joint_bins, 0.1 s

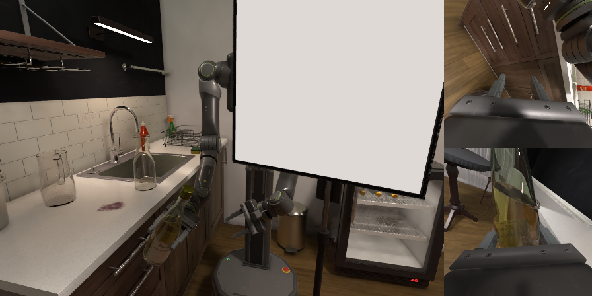R joints 18 -5 49 -121 -23 -87, 663 -210 925, 95 -23 -22, -9 -87 48, 77. L joints 18 -8 52 50 -72 -40, 463 -37 867, -2 -81 -58, -46 -51 73, 54. Torso joints 936. Camera 1213 131 1359, -94 -26 -24, -26 96 -1

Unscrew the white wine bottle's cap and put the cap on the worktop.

124 128 123 111 131 137 155 136 129 132 123 120 139 125 128
